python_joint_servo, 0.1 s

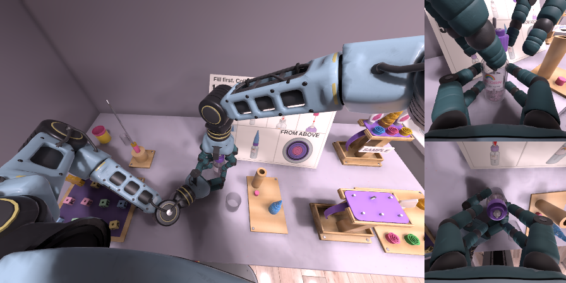R joints 123 -11 -126 88 131 -57 157, 391 86 110, 0 -1 -100, 15 -99 1, 40, tips 19 -28 131, 19 29 131, -19 22 129, -19 -21 129. L joints 64 50 -130 126 -57 -72 -151, 406 86 47, 89 -44 -15, -44 -90 0, 33, tips 18 24 131, 19 -25 131, -19 -26 131, -19 25 130. Torso joints 626. Base. Head 17 52. Camera 124 24 559, 59 18 -79, 29 -96 0
right.servo_j([2.148, -0.192, -2.194, 1.540, 2.293, -0.989, 2.737])
right.gripper.move(0.040)
right.move_thumb(0.019, -0.028, 0.131)
right.move_index(0.019, 0.029, 0.131)
right.move_middle(-0.019, 0.022, 0.129)
right.move_ring(-0.019, -0.021, 0.129)
left.servo_j([1.122, 0.867, -2.272, 2.206, -1.001, -1.252, -2.636])
left.gripper.move(0.033)
left.move_thumb(0.018, 0.024, 0.131)
left.move_index(0.019, -0.025, 0.131)
left.move_middle(-0.019, -0.026, 0.131)
left.move_ring(-0.019, 0.025, 0.130)
torso.move(0.626)
base.move(0.000, 0.000, 0.000)
head.move(0.295, 0.905)

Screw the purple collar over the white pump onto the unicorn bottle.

right.servo_j([2.064, -0.115, -2.126, 1.542, 2.152, -1.058, 2.135])
right.gripper.move(0.043)
right.move_thumb(0.019, -0.030, 0.131)
right.move_index(0.019, 0.030, 0.131)
right.move_middle(-0.019, 0.029, 0.131)
right.move_ring(-0.019, -0.029, 0.131)
left.servo_j([1.123, 0.867, -2.271, 2.206, -0.996, -1.250, -2.636])
left.gripper.move(0.018)
left.move_thumb(0.019, 0.004, 0.124)
left.move_index(0.020, 0.007, 0.118)
left.move_middle(-0.018, 0.007, 0.116)
left.move_ring(-0.018, -0.007, 0.116)
